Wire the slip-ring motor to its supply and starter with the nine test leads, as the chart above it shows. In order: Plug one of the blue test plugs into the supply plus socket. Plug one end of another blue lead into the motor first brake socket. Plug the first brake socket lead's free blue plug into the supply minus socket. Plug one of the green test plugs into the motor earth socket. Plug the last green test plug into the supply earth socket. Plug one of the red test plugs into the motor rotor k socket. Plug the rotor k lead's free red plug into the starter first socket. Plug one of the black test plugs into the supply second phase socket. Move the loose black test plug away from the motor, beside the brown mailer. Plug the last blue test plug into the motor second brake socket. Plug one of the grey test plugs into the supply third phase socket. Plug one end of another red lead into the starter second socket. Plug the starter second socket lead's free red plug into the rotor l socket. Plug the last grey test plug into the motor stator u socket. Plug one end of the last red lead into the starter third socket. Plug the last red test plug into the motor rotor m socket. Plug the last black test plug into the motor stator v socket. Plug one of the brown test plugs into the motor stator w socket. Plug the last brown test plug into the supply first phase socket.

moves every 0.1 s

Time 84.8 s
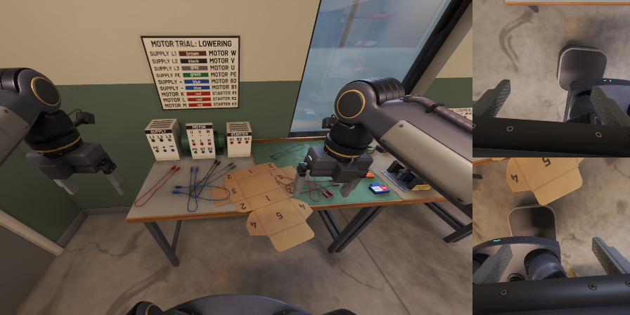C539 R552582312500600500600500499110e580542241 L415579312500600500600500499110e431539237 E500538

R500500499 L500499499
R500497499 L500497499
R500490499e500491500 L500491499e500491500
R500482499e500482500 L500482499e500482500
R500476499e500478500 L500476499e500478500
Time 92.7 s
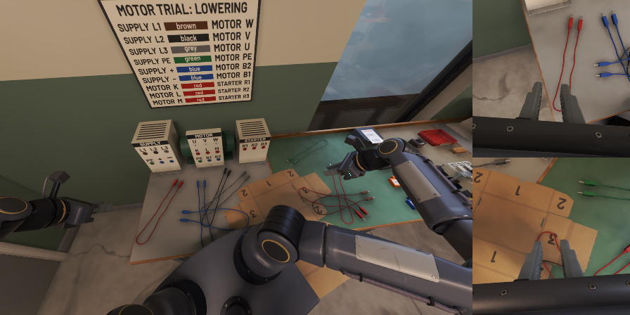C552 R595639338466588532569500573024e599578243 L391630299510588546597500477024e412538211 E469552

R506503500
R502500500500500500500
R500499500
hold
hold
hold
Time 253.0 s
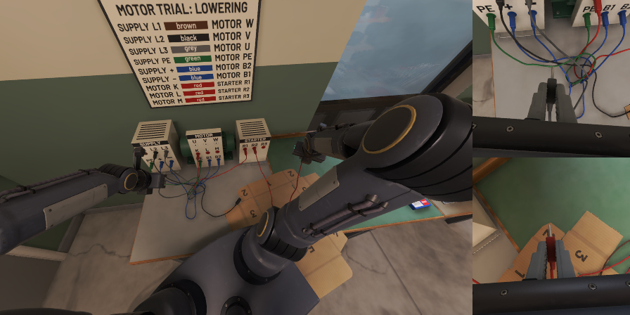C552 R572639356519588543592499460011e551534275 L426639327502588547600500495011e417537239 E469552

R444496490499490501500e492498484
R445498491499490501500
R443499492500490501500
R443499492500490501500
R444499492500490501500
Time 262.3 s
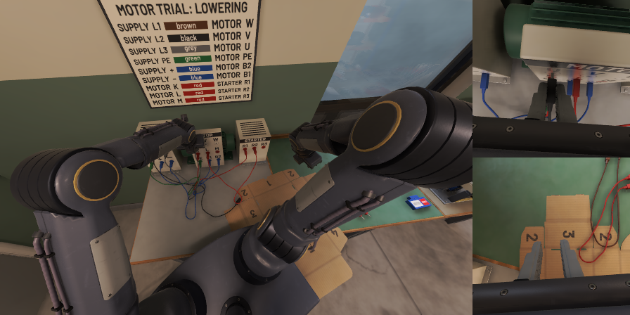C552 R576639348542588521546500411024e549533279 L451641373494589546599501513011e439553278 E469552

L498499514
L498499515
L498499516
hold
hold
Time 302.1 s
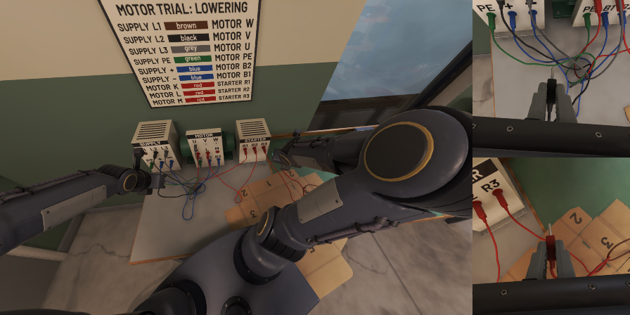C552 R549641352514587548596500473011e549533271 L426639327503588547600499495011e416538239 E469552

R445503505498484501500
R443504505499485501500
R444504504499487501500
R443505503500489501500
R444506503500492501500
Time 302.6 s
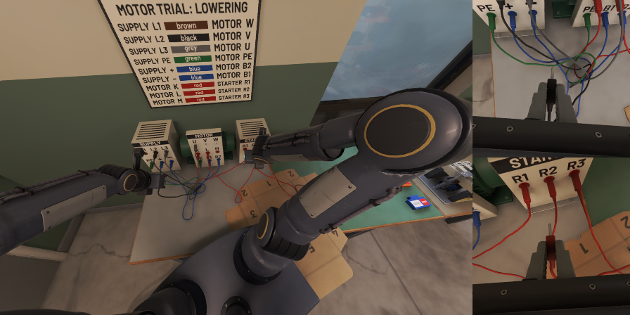C552 R519643355501588547600500499011e555536287 L426639327503588547600500495011e417538239 E469552

R445506502500494500500
R445507501500494500500
R444507501501494501500
R445508503501495501500
R450513508500496500500
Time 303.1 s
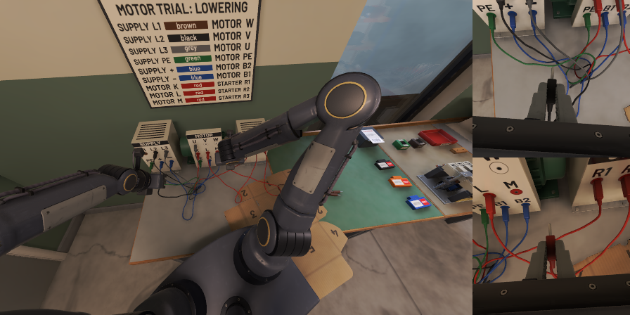C552 R489648357495588547600500509011e551546317 L426639327503588547600500495011e417538238 E469552

R460518515500497500500
R476521522e483526536
R490520526
R498512522
R499504515
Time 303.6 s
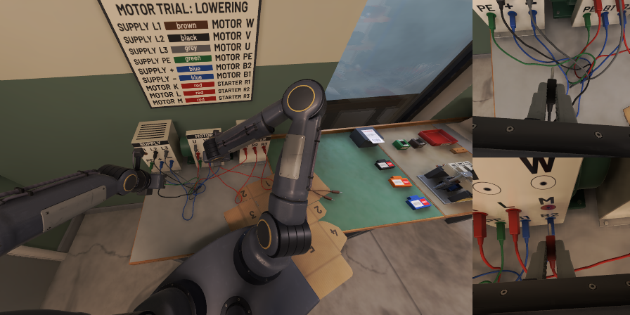C552 R477658368494588547599500512011e542558334 L426639326503588547600499495011e417537238 E469552

R499499507
hold
R500499500500499500500
hold
hold
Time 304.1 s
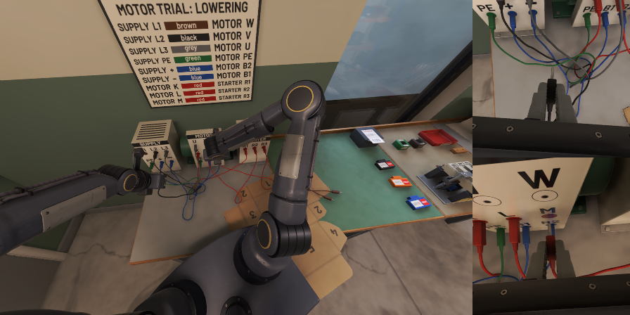C552 R477658371494588547599500513011e542558335 L426639326503588547600499495011e417537238 E469552

hold
R500499502
R499499505
R499500507
R499500509
R499499510
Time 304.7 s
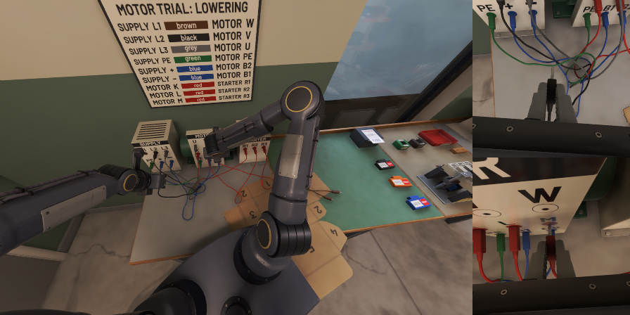C552 R477658374494588547599500513012e542559336 L426639326503588547600499495011e417537238 E469552

R498499512
R498499514
R498499514
R498499515
R498499516
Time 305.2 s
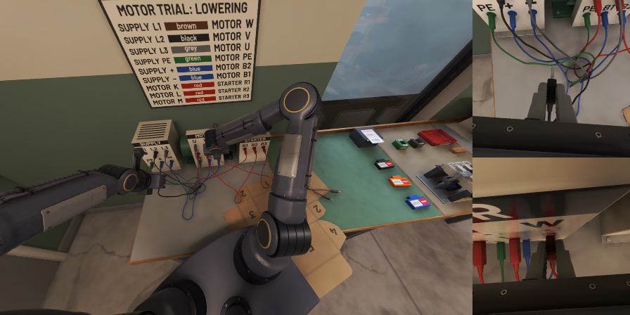C552 R476658379494589545599500513011e542561338 L426639327503588548600500495011e416538240 E469552

R498499517
R498499516
R498499512
R499499507
R500499503
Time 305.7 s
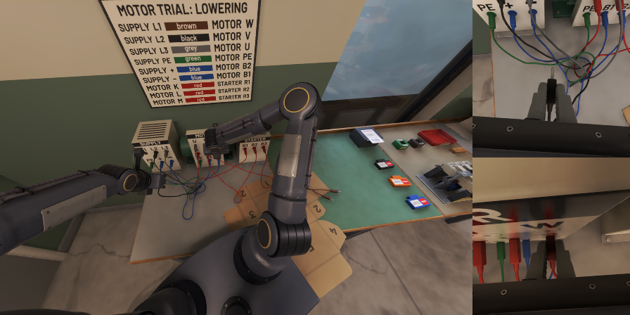C552 R476658378495589545599500513011e542561338 L426639327503588548600499495011e416538239 E469552

R500499499
R500499498
hold
hold
R500499499501500500513
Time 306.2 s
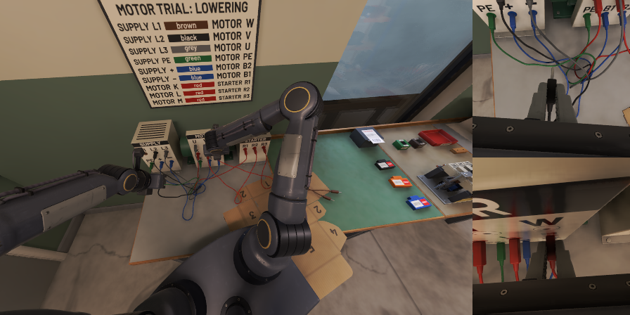C552 R476658377494588547599500513011e542560336 L426639326503588547600499495011e417538238 E469552

hold
hold
hold
R500498498 L501499500
R501494495 L504499502
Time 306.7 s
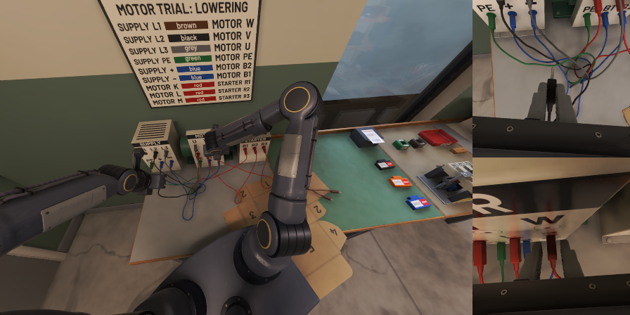C552 R476658377494588547599500513024e542560336 L426639326503588547600499495011e417537238 E469552

R502489492 L509499505500499501500
R506480486500502500500 L517498510500498501500
R512473481500504500500e513482479 L523498515500497500500
R527476481500510500500 L527497518500496500500
R543485485500515500500 L528498519500496500500
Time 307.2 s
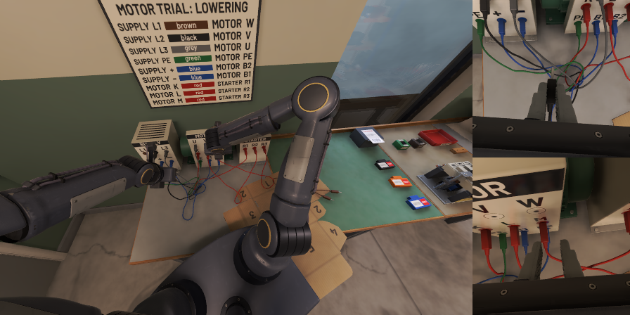C552 R482648370498588548600500505024e547552327 L436638333500588547600500499011e423537245 E469552

R550491488500518500500 L529497520500497500500
R550494490500519500500 L528497518500497500500
R551495490499520500500 L528497518501496500500
R552495489499520500500 L528498519501496500500
R551495489500519500500 L528497518500497500500e517506519
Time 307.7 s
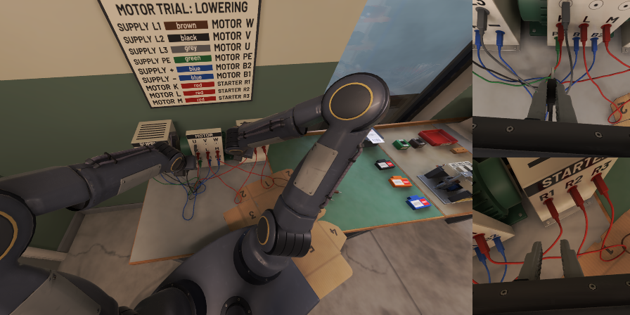C552 R509644364513588545596501471024e554543309 L451637344497588547600500506011e435539255 E469552

R551495490500519499500 L527497519500497500500
R551495490500520499500 L527498520500497499500
R550495489500519500500 L524501522501497499500
R551495488500519500500 L518505524501497500500
R550495488500519500500 L511508526
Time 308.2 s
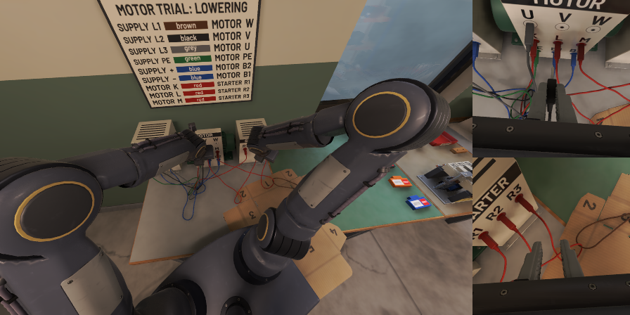C552 R536642359528588538579501439024e556537292 L464638356495588547599500512011e444544266 E469552

R550495489500520499500 L503509528
R549494489500519499500 L498509526
R550494488500519500500 L497506520
R549494488500519500500 L498501512
R545495489500518500500 L499498506
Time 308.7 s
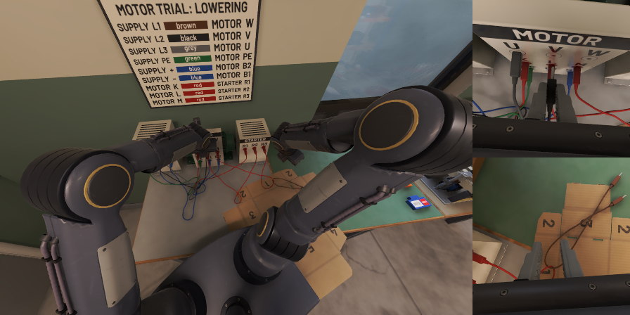C552 R563640353539588525553501415024e553535283 L465642368494588547599500512011e446551276 E469552

R539496490500515499500
R527497492500510499500
R515497495500506500500
R507498497500503500500
L499499499
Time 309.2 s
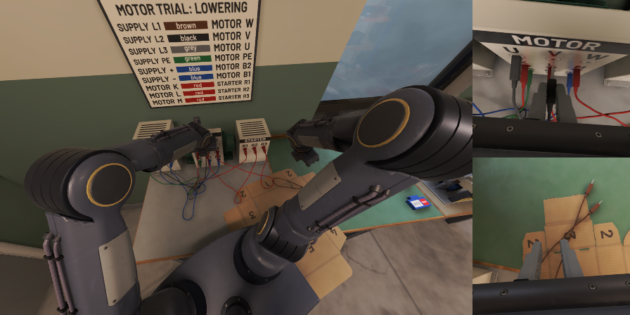C552 R576639351543588518538500407024e552534282 L464642369494588547599500512011e446551276 E469552

hold
hold
L499499501500499500500
L499499504
L499499507
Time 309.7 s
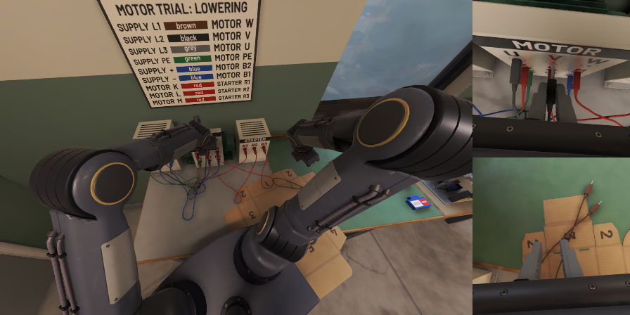C552 R576639351543588518538500407024e552534282 L464642370494588547599500513011e446552277 E469552

L498499509
L498500510
L498499511
L498499512500500500500
L497499514
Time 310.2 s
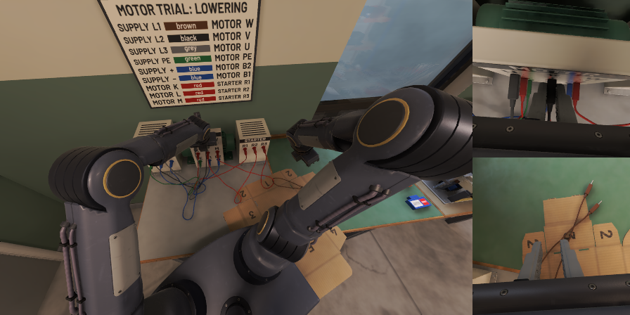C552 R576639351543588518538500407024e552534282 L464641376494589546599500513011e445556282 E469552

L497500515
L497500516
hold
hold
L498499511
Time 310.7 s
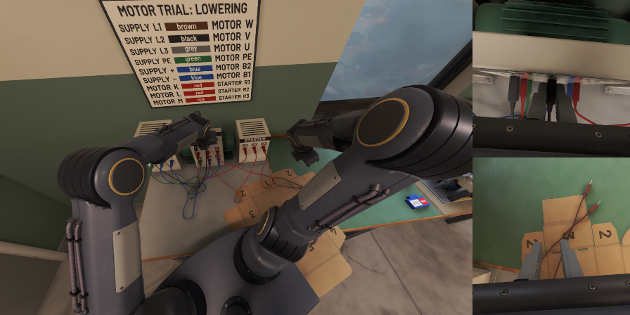C552 R576639351543588518538501407024e552534284 L463642378494590544599501513011e445558285 E469552

L498499507
L499499502
L500499498
L500499498
L500499498
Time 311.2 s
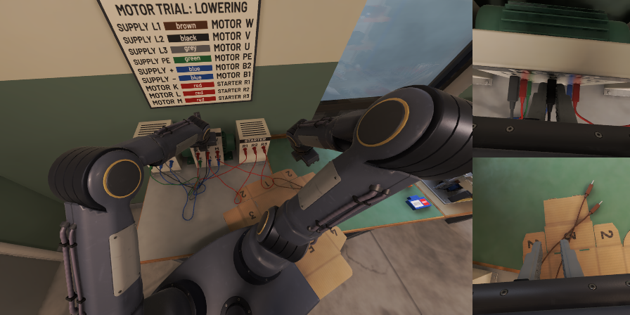C552 R576639351543588518538500407024e552534282 L463642376494589546599500513011e445556281 E469552

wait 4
L500498497
hold
hold
L500498497500500500513
hold
hold
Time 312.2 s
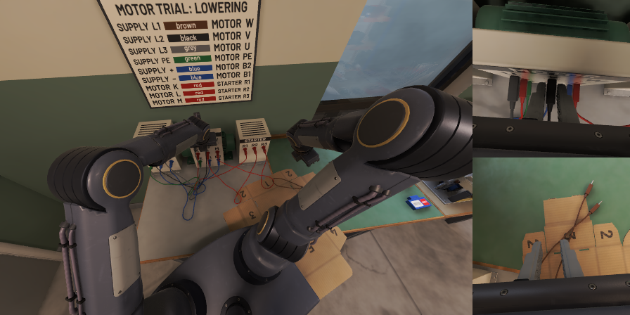C552 R576639350543588518538500407024e552534281 L464642375494588546599500513022e446555281 E469552

hold
hold
hold
R501500498500501500500 L500497497
R503502497500503500500 L500492493
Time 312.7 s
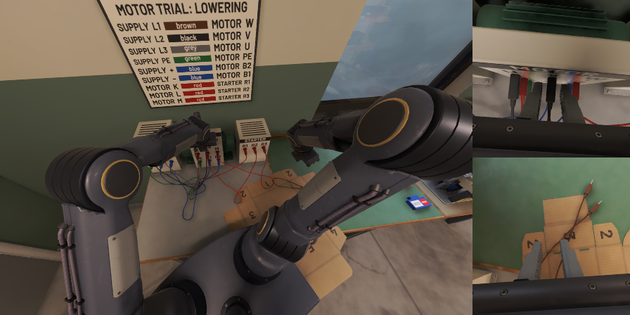C552 R577639350544588517537500407024e552534282 L464641375494588546599500513024e446555280 E469552

R508506494500506500500 L499484487
R513511491500510500500 L497475479
R518515489500513500500 L487475472500501500500
R522518487500516500500 L472482467500503500500
R523520486500518500500 L459491466500504500500
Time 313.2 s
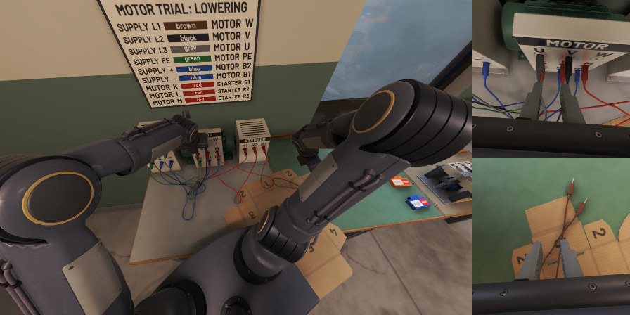C552 R585647346546589507515500401024e555536289 L455631362495588547600500510024e439546269 E469552

R523521485500518499500 L455496466500504500500
R524521485500518499500 L454498466500504500500
R525521484500518500500 L454498466499503500500
R524521485501518500500e515512518 L454498466499503500500
R524521485501518500500 L454498466500504500500
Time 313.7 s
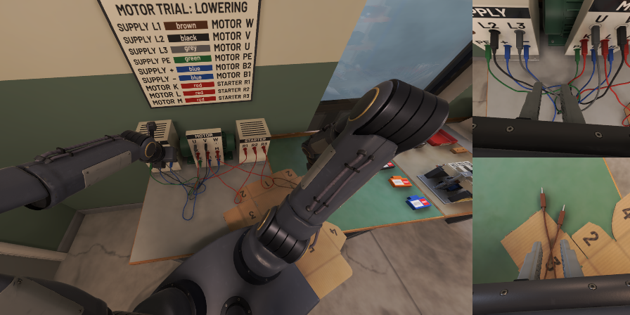C552 R599659338546588491481500402024e562541300 L431630345498588547600500503024e422540252 E469552

R523521485500518500500 L455498467500504500500
R524523485500518500500 L454498467500504500500
R523527486500516500500 L454499466500504500500
R520529488500512500500 L454499465499504500500
R513525491500506499500 L455498467499504500500
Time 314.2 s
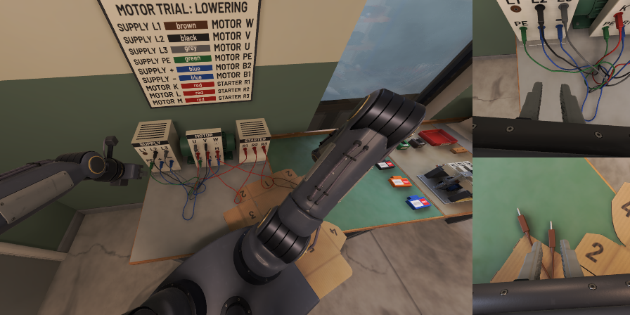C552 R610673332542588478455499411024e571551310 L407629328502588547600500496024e411539234 E469552

R508519494 L453498466500504500500
R504510496500501500500 L453498465500504500500
L454498466500504500500
L454498466500504500500
L454499466500504501500
